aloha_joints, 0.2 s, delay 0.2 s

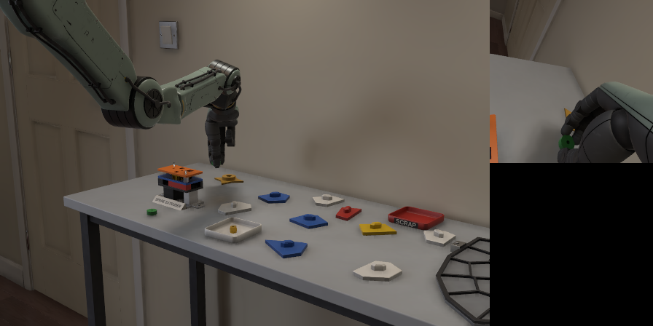R joints -15 40 58 19 -67 -32, 762 268 90, -1 0 -100, 71 71 0, 16, tips 20 38 148, 31 74 150, 8 72 149, -14 52 68. Torso joints 680. Camera -401 -961 499, 70 68 -24, 69 -72 -1
[-0.266, 0.697, 1.019, 0.336, -1.162, -0.562, 0.14, 0.020, 0.038, 0.148, 0.031, 0.074, 0.150, 0.008, 0.072, 0.149, -0.014, 0.052, 0.068, 0.680]

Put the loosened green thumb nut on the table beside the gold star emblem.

[-0.296, 0.675, 0.880, 0.213, -0.941, -0.364, 0.01, 0.020, 0.047, 0.146, 0.030, 0.068, 0.148, 0.008, 0.069, 0.147, -0.014, 0.052, 0.068, 0.680]
